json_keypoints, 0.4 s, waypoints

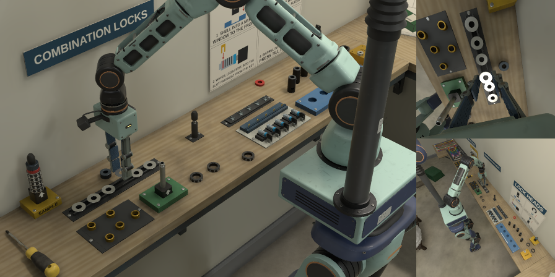R 484 314 59, 0 0 -100, 100 0 0, 33. Base. Camera -614 1102 1154, 56 -57 -60, -71 -71 0
{"arm": {"points": [484.5, 314.5, 178.7, 457.8, 314.1, 58.7, 510.6, 314.2, 58.6]}, "base": [0.0, 0.0, 0.000]}

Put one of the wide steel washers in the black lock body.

{"arm": {"points": [460.3, 306.2, 257.7, 434.9, 305.5, 137.8, 484.4, 305.6, 137.5]}}
